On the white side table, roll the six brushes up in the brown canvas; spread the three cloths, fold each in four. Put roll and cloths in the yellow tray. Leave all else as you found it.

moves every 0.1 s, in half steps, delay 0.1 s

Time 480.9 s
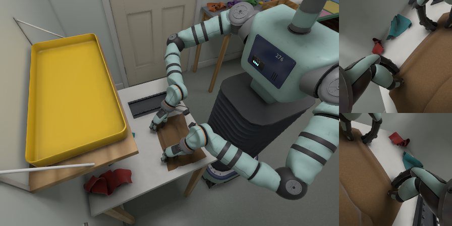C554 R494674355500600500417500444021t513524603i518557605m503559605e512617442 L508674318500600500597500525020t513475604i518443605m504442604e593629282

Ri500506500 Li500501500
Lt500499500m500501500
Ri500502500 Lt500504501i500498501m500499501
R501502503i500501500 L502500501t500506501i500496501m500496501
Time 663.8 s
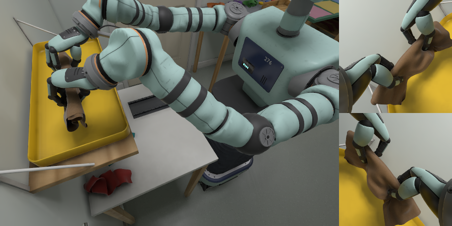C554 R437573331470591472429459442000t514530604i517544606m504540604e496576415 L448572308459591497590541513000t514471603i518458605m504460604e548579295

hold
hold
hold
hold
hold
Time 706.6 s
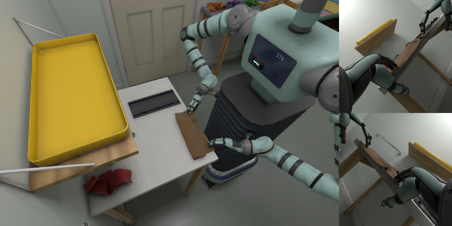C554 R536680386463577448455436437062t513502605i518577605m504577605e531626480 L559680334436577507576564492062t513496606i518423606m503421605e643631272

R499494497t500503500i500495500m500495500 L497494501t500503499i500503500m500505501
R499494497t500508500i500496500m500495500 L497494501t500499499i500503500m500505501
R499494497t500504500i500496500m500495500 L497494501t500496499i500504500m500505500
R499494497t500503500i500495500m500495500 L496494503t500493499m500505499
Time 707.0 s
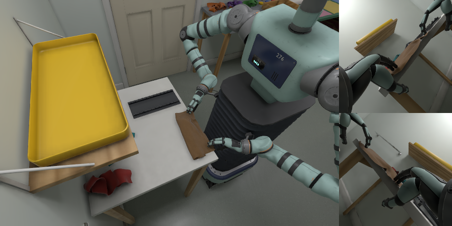C554 R535680385463577448455436437055t513504605i518572605m504572605e530626480 L558680334437577507577564492056t513495605i518427606m503426606e642631272

R501494498t500503500m500495500 L496494503t500498500i500504500m500505500
R501494498t500503500i500495500m500495500 L497492501t500497500i500504500m500505500
R499494497t500504500i500495500m500495500 L497492501t500496500i500504500m500505500
R498494495t500508500i500495500m500495500 L499494502t500496500i500505500m500505500
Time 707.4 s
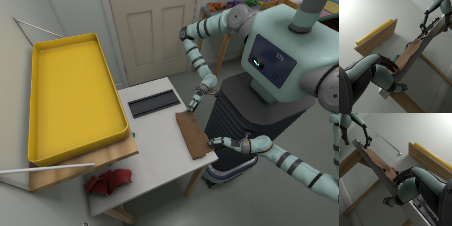C554 R535679384463577449455437437046t513509605i518568605m504567606e530625479 L557679334437577507577564492046t513490605i518432606m503432605e641631272

Rt500504500i500495500m500494500 L499494502t500496500i500505500m500505500
R499494497t500504500i500495500m500494500 L497494501t500496500i500506500m500505500
R499494497t500504500i500495500m500494500 L497494501t500496500i500506500m500505500
R499494497t500505500i500494500m500494500 L496494503t500496500i500506500m500505500
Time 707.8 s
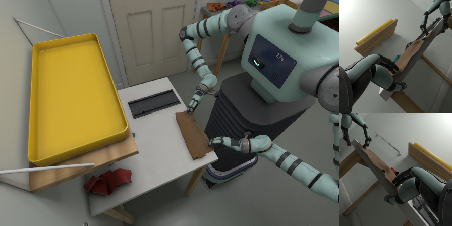C554 R535678383463577448455436437035t513514605i518562606m504562606e529625479 L556678334437577507577564492035t513485605i518437606m503438605e641631272

R499494497t500505500i500495500m500494500 L496494503t500495500i500505500m500505500
R499494497t500506500i500494500m500494500 L497494501t500495500i500506500m500505500
R499494497t500506500m500495499 L497494501t500495500m500505500
R499496497t500506500i500495500m500494499 L497494501t500495500i500506500m500505500
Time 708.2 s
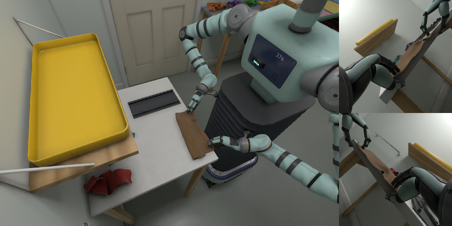C554 R534677383463577448455436437024t513520605i517556606m504557606e529625479 L555677334437577507577564492024t513480605i518444606m503443605e640631272

R499496497t500505500i500496500m500495499 L497494501t500495500m500505500
R499494497t499506500i500495500m500494500 L497494501t500494500i500506500m500506500
R499494497t500502499i500497499m500499499 L497494501t500494500
R499494497t500506498i500494498m500497499 L497494501t500494499i500508499m500506499
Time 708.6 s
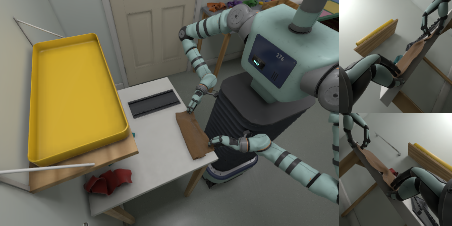C554 R533676382463577448455436437012t513526605i518551606m504552606e529625478 L555676334436577507577564492013t513474605i518449606m503449606e640631272

R499494497t501510497i500492498m500496498 L497494501t500494499i500508499m500506499
Rt501511497i500492498m500495499 L499494502t500495500i500508499m500506500
Li500507498m500505500
Rt500505498i500496498 Lt499496500i500507498m500505500
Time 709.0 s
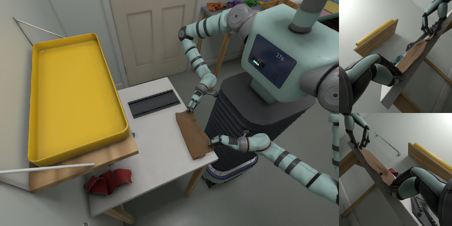C554 R533675381463577448455437437000t513534603i518545605m504548604e528625478 L554675334436577507577564492000t513468604i518455606m503455605e639631272

Rt500502499i499497499 Lt500494500m500507499
Rt499500500i499499499m500501500 Lt500493500m500503499
Lt500494499i499504499m500504498
L500502500t501489496i498507497m501507497
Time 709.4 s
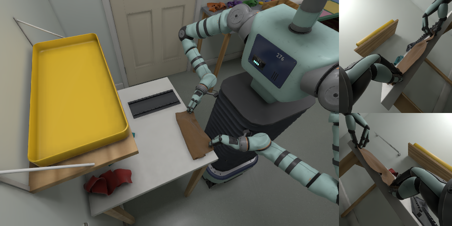C554 R533675381463577448455436437000t513534603i517545605m504546604e528625478 L554675335436577507576564492000t513468606i519458606m503457607e639631272

Rt500501500i500498500 Lt501486496i498509497m501508497
Lt501486496
hold
hold
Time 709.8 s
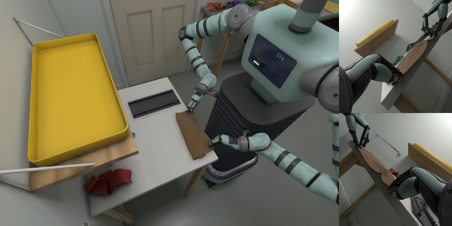C554 R533675381463577448455436437000t513533603i517545605m504547604e528625478 L554675335436577507576564492000t512467606i519458606m503457607e639631272

hold
hold
hold
R500498500
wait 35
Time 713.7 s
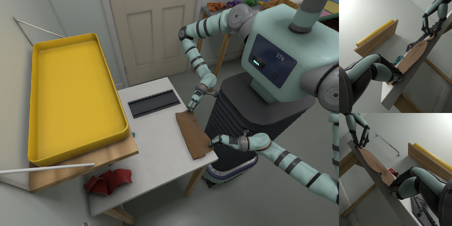C554 R533675381463577448455436437000t513533603i517545605m504547604e528624478 L554675335436577507576564492000t512467606i519458606m503457607e639631272

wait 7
R502496501 L502502501
R504496502t501502499i500498499 L504502502
R504496500m500499500 L504502502
R506496501 L504500502
Rt500503499
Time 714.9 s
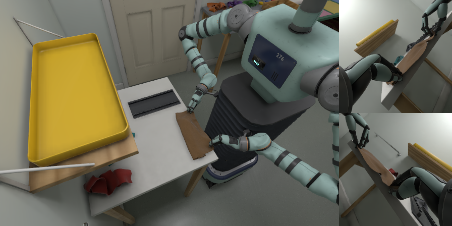C554 R533675381463577448455437437000t513533603i517545605m504547604e528625478 L554675335436577507576564492000t512467606i519458606m503457607e639631272

Li498509496m501507497
Ri500497499 Lt501485496i498510496m501508497
Lt501484495i498511496
Rt501503499 Lt502483494i498512495m500508496
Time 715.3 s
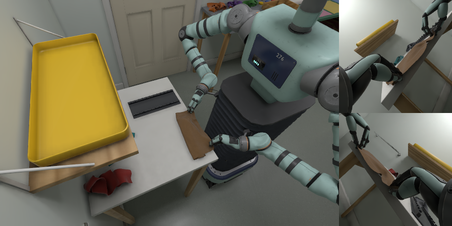C554 R534675381463577448455437437000t513534603i517545604m504546604e529625478 L554674335436577507576564492000t512466606i518457606m503458607e639631272

Rt501504499 Lt502482494
R500494500 L502500501t502480493i498513494m501509495
R500490500 L500496500
R498486499i500496499e491492496 L498490499
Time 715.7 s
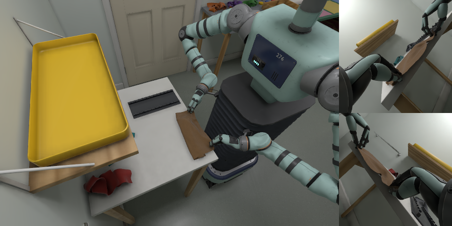C554 R534675381463577448455436437000t513534603i518545605m504546604e529625478 L554674335436577507576564492000t511467606i517458605m502459607e639631272

R496482498t501505499m500499500 L498484499t503479493
R497480496 L496480498t502484495i497508497m500506497
R496478498t501506498i499495498 L496478500t502487497i498505498m500505498e488488492
R496478498t501506498m500498500 L496478500
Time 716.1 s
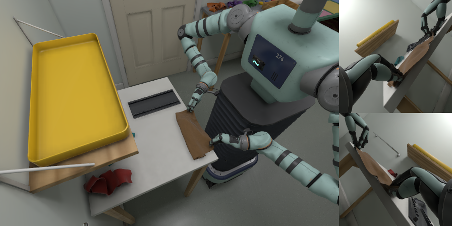C554 R533672381463577449455437437000t513534603i518545605m504546604e527623478 L553672335437577507577564492000t511467606i519460605m504459607e639630271

R497480496i499494498 L497480501i499507497
R499484497t501507498 L498482499
R498486499m500499499 L498486499
Rt501508497i500493497m500499499
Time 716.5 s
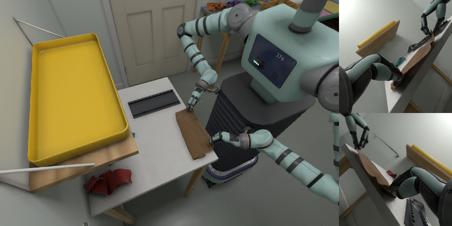C554 R532668380463577449455437437000t513534603i517545605m504544604e526621478 L552668334437577507577564492000t511466606i519459605m503459607e637628269

R502496501m500498499
Rt501509497
L502496501
Ri499493498
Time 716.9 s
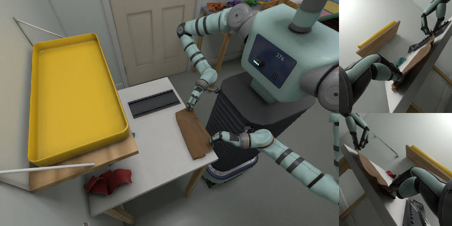C554 R532667380463577448455437437000t512535603i518544605m504544604e526620478 L552667334437577507577564492000t511466606i519459605m503459607e637628269

Ri499493497 Lt502487496
R500494500t502511496i499491497m500497499 L498494499t502486496i498508497m501506497
R496490498501502498500t502512495i498491496 L496490500499498497500
R493488496503504499500 L492486498500496496500
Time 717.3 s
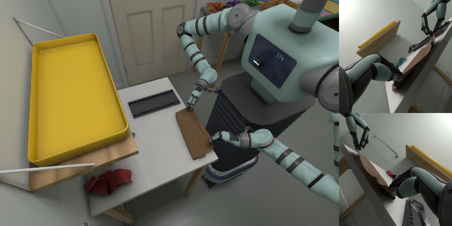C554 R532666380463577449454437437000t512536604i519543605m504544604e526620478 L552666334437577507577564492000t511466606i519459605m504459607e637628269

R491484496503506499500t502513495i498490496m500496499 L490482497500494496500
R491480496504506497500m500496498 L488478496498494495500
R489480495504506496500 L487478496499494493500
R487480494504508496500t503514494i500489495 L485478495499492493500
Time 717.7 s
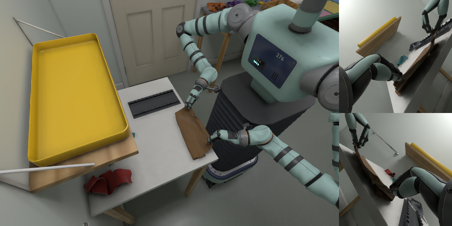C554 R529663379463580452451439438000t511535604i516544605m503544605e525619478 L549663333440580504580560495000t511466606i519459605m504459607e634628269

R487482494506508496500e487494487 L485478495499492493500
R484482492507508495500 L484478492499492493500
R483482489507508495500 L479480492500492491500
R483482489508508493500 L478482491501492489500
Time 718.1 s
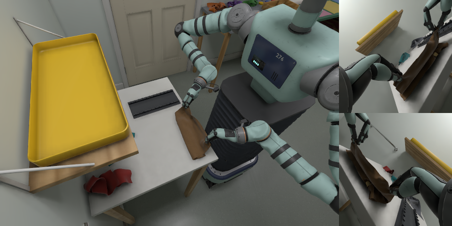C554 R525660377463583459445445438000t511536603i516544605m503544604e522618475 L545659331445583500583555500000t511466606i519459605m504459607e630628269

R480482490509508491500 L476482490499492488500e463492497
R479484492508508493500 L479484492499492488500
R484486492507506495500 L483486494500494491500
R491490496504504497500 L491490496500496496500
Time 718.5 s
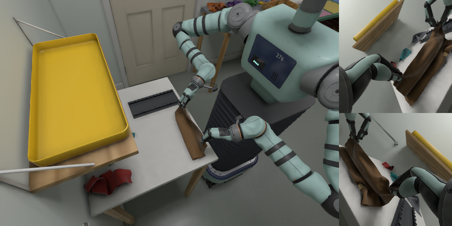C554 R521657375466588466438452438000t511536603i516544605m503544604e520616472 L540656329452588497588548505000t511466606i519459605m504459607e623627269

L498494499
hold
hold
hold
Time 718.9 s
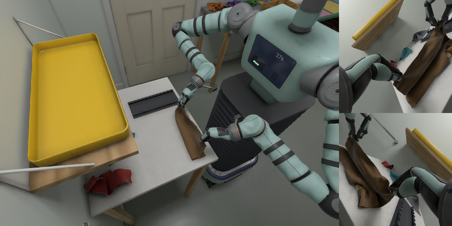C554 R520657375466588467437453438000t511536603i516544605m503544604e519616471 L539655329454589497588547506000t511466606i519459605m504459607e621627269

hold
hold
hold
hold
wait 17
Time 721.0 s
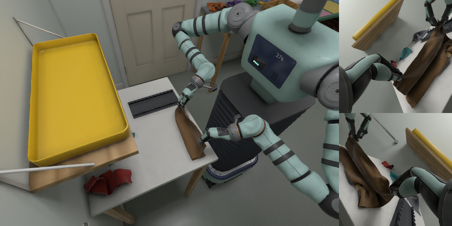C554 R520657375466588467437453438000t511536603i516544605m503544604e519616471 L539655329454588497588547506000t511466606i519459605m504459607e621627269

hold
hold
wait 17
R491492496504502496500 L491494496501498494500
R480488490509506491500 L480488490501494489500
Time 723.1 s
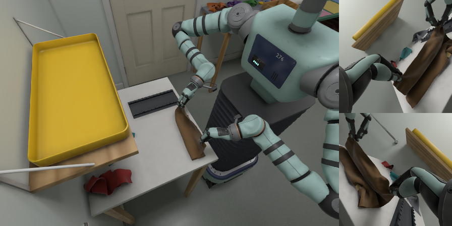C554 R520657375467589468436454438000t511536603i516544605m503544604e519616471 L539655329454589497589546506000t511466606i519459605m504459607e621627269

R470486488510508489500e479476476 L471486486501492485500
R465484485512508486500e476468472 L465486485503492481500
R460484482515510483500e476466468 L460486482503490477500
R458482481516512481500e475464465 L458484481503488477500t502484495i498509496
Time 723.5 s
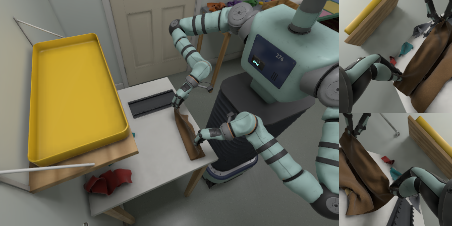C554 R513654372474594477429466439000t511536603i516544605m503544605e515611466 L532653325466594496593534512000t511466606i519459605m504459607e614625269

R458486481516510481500 L458486481504490478500t503483494i498510496m500507496
R460490482515510483500 L458490481505490476500t503481493i497511495
R460494482513510482500 L462496483504490478500t503480493i497512495m500508496
R462502483513508482500 L462504483504492479500t503478492i497513494m500509495
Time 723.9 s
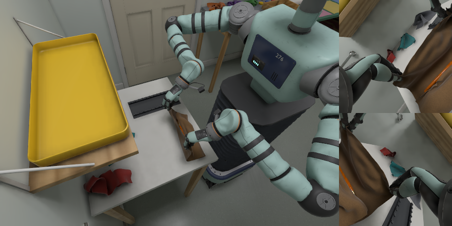C554 R504653368486599491420484442000t511536603i516544605m503544605e510604459 L523652321485599497596516521000t510466606i517459605m503459607e602620270

R462510483512508481500 L462512483504492478500t505477492i500514494
R462516483512508481500 L462516481504492478500
R462520483512508481500 L462520483506492479500e461486516
R463522484512508481500 L463524484506492479500
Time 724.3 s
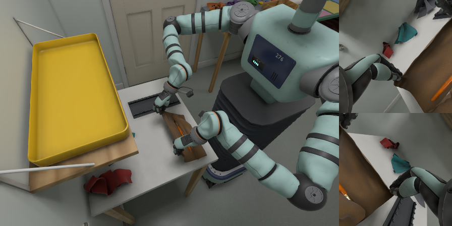C554 R495656364501600501415502447000t511536603i516544605m503544605e508601452 L515656317502600500596498527000t510464605i519459605m502460607e594617273

R467522486512508481500 L466524483505492480500
R469520487511508483500 L469524487507492481500
R471520486511506483500 L470524488507492481500t504479492
R470524488509506482500 L473524487506494483500
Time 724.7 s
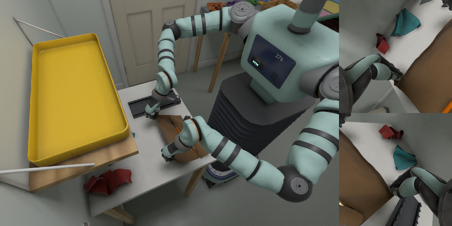C554 R488662361517598509414519453000t511536603i516544605m503544605e507601443 L507662314519598506592480533000t511464605i519460605m502460607e586616278

R470526488508508484500 L473526487506494483500
R470526488508508484500 L475528488507492481500
R474526489508506484500 L476524490506494483500
R479524492507506486500 L479522492504494487500
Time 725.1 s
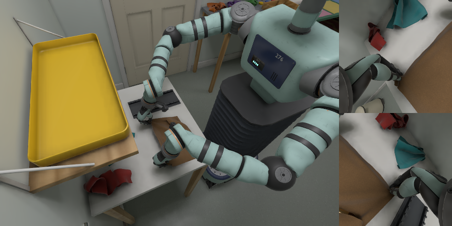C554 R481668358531594515416534459000t511536603i516544605m503544605e508604433 L501669311533594513587465536000t511464605i519460605m502460607e578615285

R486518493505504489500 L486518493504496491500
R491512496504502493500 L491512496504498493500
R496504498 L496504498t504482493i497511495m502507496
Lt503487496i497508497m502505497
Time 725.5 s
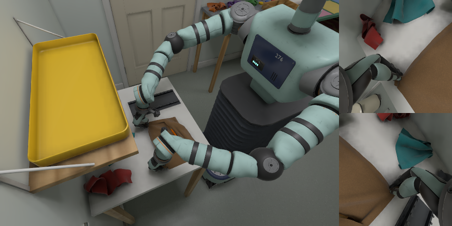C554 R478673357539590518418543463000t511536603i516543605m503544605e510606425 L498673310539590517583457536000t511464605i519460605m502460607e573615291

L504496502t503488496i498507497
hold
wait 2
R504496502
hold
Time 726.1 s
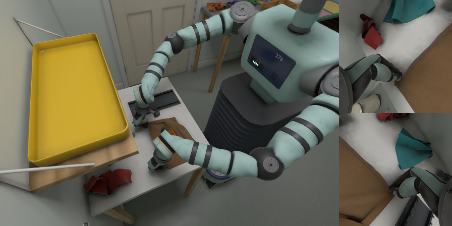C554 R478673357539590517418543463000t511536603i516543605m503544605e510606425 L498673310539590517583457537000t510464605i518459605m502459607e573615291

hold
hold
R502494501498500504500t503511495i501491496m501497498 L502494501498498504500t503491498i499506498m501503498
R502492501496500507500t503501499i501500499m501504500 L502492501496498507500t503501500i500497500m501495499
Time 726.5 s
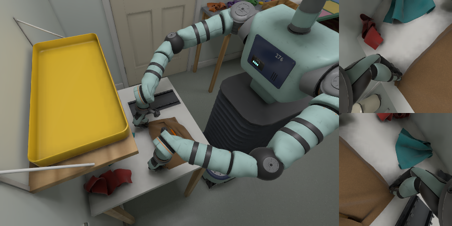C554 R478673357538591517417542463000t511536603i516543605m503544605e510606425 L498673310539591517583458537000t510464605i518459605m502459607e573615291

R501492503496502512500t502489501i501511501m500511501 L500490500495500511500t502512499i500485501m500487499
R499490502496502513500t501485502i500515501m500513501 L501490498495500511500t503514500i500483501m500485499
R500490500495500511500t501484501i500514500m500511500 L502490501495500511500t502516498i499484499m501487498
R502490501495500511500t500491501i500507500m500505500 L502490501496500512500t501509499i499493499m501493499
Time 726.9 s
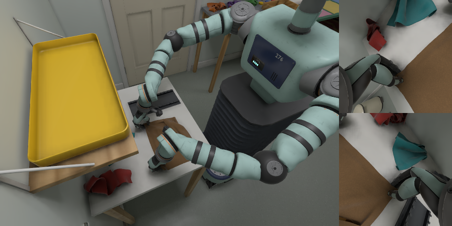C554 R477671356531594514414534462016t513526604i518554606m503555605e509605428 L497672309532594514586466539015t513473605i519445606m503446606e575616289

R502490501495500511500t500497500 L500490500496500512500
R500488500495500511500e496492507 L500490500495500511500t500501500i500501500
R500488500495500511500 L502488501495500511500
R502486501495500511500t500499500i500501500m500502500 L502486501495500511500t500502500i500498500m500497500
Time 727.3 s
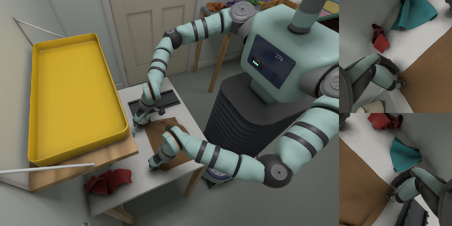C554 R477670356523597510411525461025t513520605i518558606m504558605e508604431 L497670309523597510588475540026t513480604i518442605m504442605e577616287

R505482503495500511500t500498500i500502500m500503500 L506482501495500511500
R509476504495500511500 L510476503496500512500
R511472505497500510500 L514472503495500511500
R512470508497500510500t500499500 L519470503496500509500
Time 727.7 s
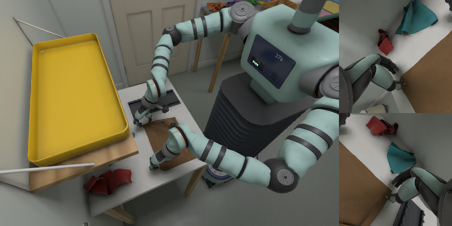C554 R477666357514599506410516460029t513519605i518560606m503561605e507603435 L498666309515599507590484541030t513481604i518439605m504439605e580616284

R515474510496500509500 L521474504496500509500
R517480511496500507500t500498500i500502500m500501500 L522480504496500507500t500504500i500497500m500497500
R517488511496498507500t500495500i500505500m500505500 L524488505497502505500t500505500i500495500m500495500
R518494513496496507500t500495500 L530494508497504505500
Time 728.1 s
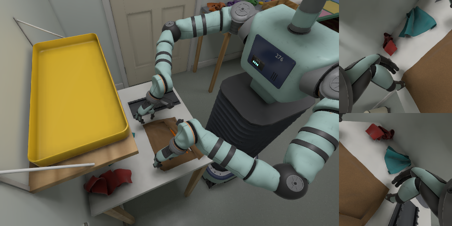C554 R480661358508600504409508459031t512518605i518561606m503561605e507601439 L502662310508600503591491541033t513483604i518438605m504438605e584616280

R524498514497494505500 L537498507498506508500
R528498516497492505500 L543498508499508506500
R530496517497490505500 L548496511497510505500
R530496520497488505500 L552496512497512505500e536498478
